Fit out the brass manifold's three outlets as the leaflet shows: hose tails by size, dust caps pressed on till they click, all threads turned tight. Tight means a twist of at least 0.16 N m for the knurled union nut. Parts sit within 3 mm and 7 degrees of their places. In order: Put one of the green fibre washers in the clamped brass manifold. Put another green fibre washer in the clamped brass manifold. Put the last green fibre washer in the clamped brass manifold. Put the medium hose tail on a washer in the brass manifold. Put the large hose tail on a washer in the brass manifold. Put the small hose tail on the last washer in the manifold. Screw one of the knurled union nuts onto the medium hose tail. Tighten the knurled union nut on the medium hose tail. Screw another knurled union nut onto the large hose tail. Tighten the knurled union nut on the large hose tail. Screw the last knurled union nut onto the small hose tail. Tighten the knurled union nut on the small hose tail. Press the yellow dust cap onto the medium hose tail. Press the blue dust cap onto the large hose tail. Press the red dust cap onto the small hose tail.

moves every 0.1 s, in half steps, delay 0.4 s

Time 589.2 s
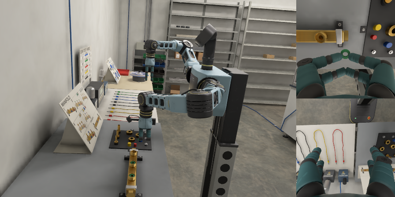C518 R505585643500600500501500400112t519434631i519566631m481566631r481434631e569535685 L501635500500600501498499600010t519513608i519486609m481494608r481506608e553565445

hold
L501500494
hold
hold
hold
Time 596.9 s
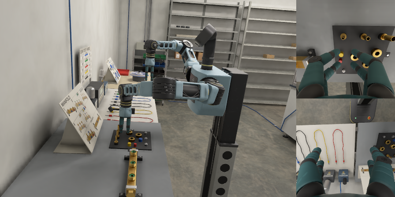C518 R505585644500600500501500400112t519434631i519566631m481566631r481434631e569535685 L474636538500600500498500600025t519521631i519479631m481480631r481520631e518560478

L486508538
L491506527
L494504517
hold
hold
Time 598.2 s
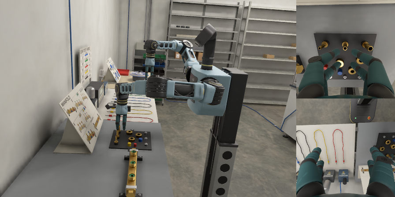C518 R505585644500600500501500400112t519434631i519566631m481566631r481434631e569535685 L469639551500600500498500600025t519521631i519479631m481480631r481520631e512563491

hold
hold
L502500498
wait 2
L502510498
L502522498
L502538498500498500500
L502544498
L502544498
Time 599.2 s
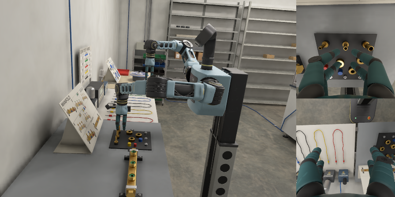C518 R505585644500600500501500400112t519434631i519566631m481566631r481434631e569535685 L469639551500600500498500600025t519521631i519479631m481480631r481520631e512564491

L502536498t500495500i500505500m500505500r500495500
L502526498
L502516498t500495500i500505500m500505500r500495500
Lt500495500i500505500m500505500r500495500
Lt500495500i500505500m500505500r500495500
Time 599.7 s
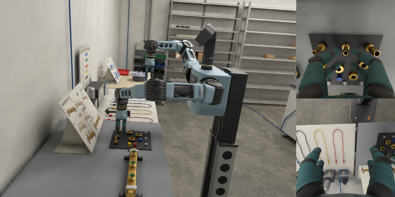C518 R505585644500600500501500400112t519434631i519566631m481566631r481434631e569535685 L469647551500600500497500600023t519520631i519480631m481481631r481520631e512568492

Lt500495500i500505500m500505500r500495500
Lt500501500i500500499m500505500r500495500
Lt500501500i500500499m500505500r500495500
Lm500505500r500495500
Lm500505500r500495500
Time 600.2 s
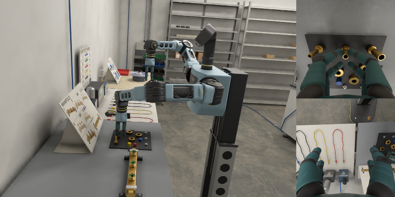C518 R505585644500600500501500400112t519434631i519566631m481566631r481434631e569535685 L469649551500600500497500600010t519513631i519486631m481488631r481512631e512569492

Lt500496499i500504499m500504498r500497498
Lt500493498i500509497m500508496r500492496
Lt500491496i500513495m500512493r500488493
L502494498r500489494
L504482498t500492497i500513495m500512494r500488494
L503464494
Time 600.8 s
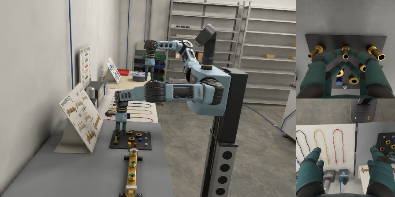C518 R505585644500600500501500400112t519434631i519566631m481566631r481434631e569535685 L469649551500600500497500600010t519513631i519487631m481494631r481507631e512569492

L507446487
L512436466e514458464
L523432435e525456437
L531438404
L537448381
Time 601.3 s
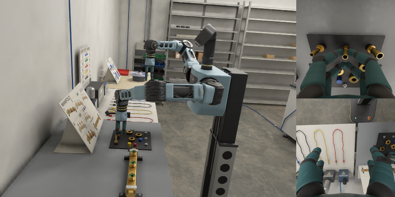C518 R505585644501600500501500400112t519434631i519566631m481566631r481434631e569535685 L469646550500600500497500600008t519512631i519487630m481495630r481506630e512567491

L539458371
L541466366
L543474364
L543478364
L543482364
